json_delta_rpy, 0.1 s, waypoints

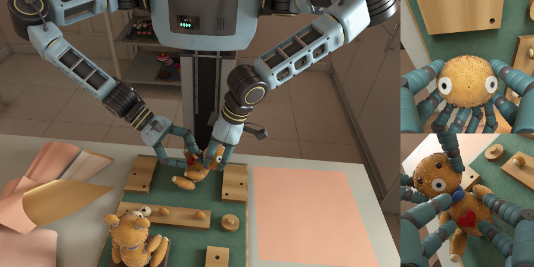R 443 -4 107, 22 78 -59, 73 -53 -43, 34, tips 18 -25 131, 19 25 131, -19 21 130, -19 -22 130. L 445 72 122, 0 -26 -97, 100 -10 3, 47, tips 20 31 130, 19 -32 130, -19 -33 131, -19 32 131. Base. Camera 991 94 676, -75 -9 -66, -11 99 0

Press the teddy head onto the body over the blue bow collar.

{"right": {"position": {"x": -1.4, "y": -4.0, "z": 3.1}, "thumb": {"thumb_x": 0.0, "thumb_y": -0.1, "thumb_z": 0.0}, "index": {"index_x": 0.0, "index_y": -0.4, "index_z": 0.1}, "middle": {"middle_x": 0.0, "middle_y": 2.3, "middle_z": 0.8}, "ring": {"ring_x": 0.0, "ring_y": -1.6, "ring_z": 0.9}}, "left": {"position": {"x": -0.2, "y": 0.4, "z": 1.3}, "rotation": {"roll": 0.0, "pitch": 0.0, "yaw": -0.2}, "grip": 0.29, "thumb": {"thumb_x": -0.7, "thumb_y": -25.3, "thumb_z": -8.1}, "index": {"index_x": 1.0, "index_y": 37.1, "index_z": -14.9}, "middle": {"middle_x": 1.0, "middle_y": 37.0, "middle_z": -13.9}, "ring": {"ring_x": 1.0, "ring_y": -36.7, "ring_z": -14.8}}, "base": {"forward": 0.1, "left": -0.1, "turn_left": 0.0}}
